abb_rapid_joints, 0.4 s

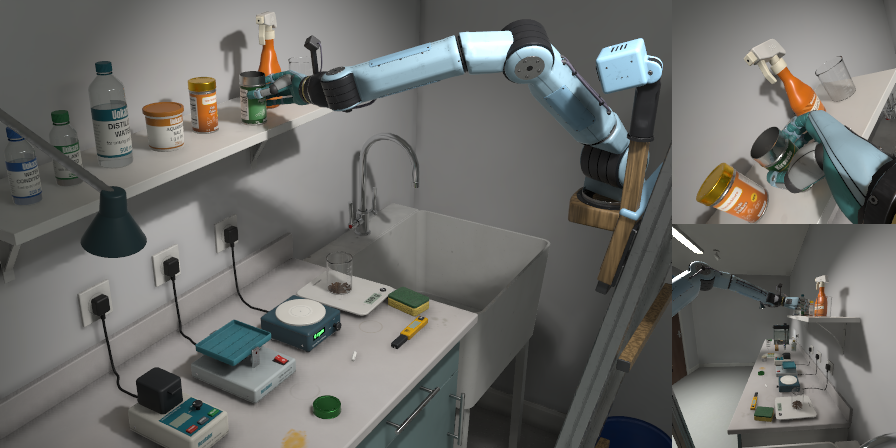R joints -69 43 -41 74 113 -37 4, 863 414 606, 85 46 -25, 48 -88 2, 51, tips 15 13 124, 21 79 125, 4 79 125, -13 77 121, -28 75 109. Torso joints 872. Camera -278 1774 1068, 51 -75 -41, -83 -56 -1
MoveAbsJ [-69.4,43.3,-40.7,73.7,113.4,-37.4,4.3], vmax, fine, tool0;
g_MoveTo 51.2;
Set_thumb [14.8,12.8,124.4];
Set_index [21.0,78.9,125.3];
Set_middle [3.9,79.2,125.1];
Set_ring [-12.6,77.3,121.5];
Set_little [-27.5,75.1,109.2];
Set_torso [871.8];

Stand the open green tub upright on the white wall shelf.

MoveAbsJ [-70.1,43.7,-41.9,74.0,114.2,-36.9,4.4], vmax, fine, tool0;
g_MoveTo 36.3;
Set_thumb [15.6,34.6,121.4];
Set_index [21.1,67.2,124.1];
Set_middle [4.1,72.0,123.6];
Set_ring [-12.0,74.2,120.8];
Set_little [-27.4,75.2,109.1];
